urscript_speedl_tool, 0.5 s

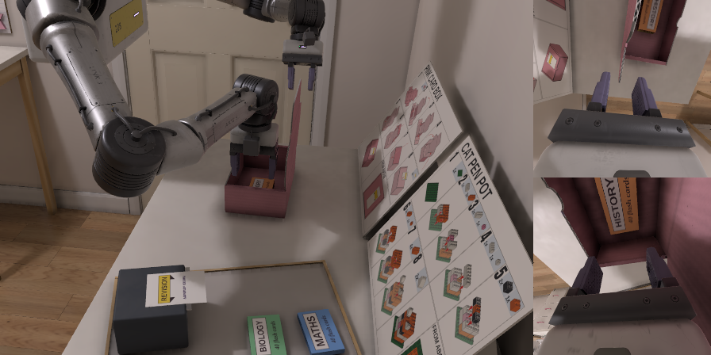R -12 568 1003, 0 100 0, 99 0 -15, 69. L 96 456 1227, -5 90 -44, -99 2 15, 36. Base. Camera 1473, 1 51 86, 100 -3 0

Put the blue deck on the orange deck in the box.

speedl(in_tool([-0.234, 0.042, 0.010, 0.00, 0.00, -0.11]), a=5) # right
rq_move(67) # right
speedl(in_tool([0.000, 0.000, 0.000, 0.00, 0.00, 0.00]), a=5) # left
rq_move(156) # left
set_base([0.000, 0.000, 0.000])
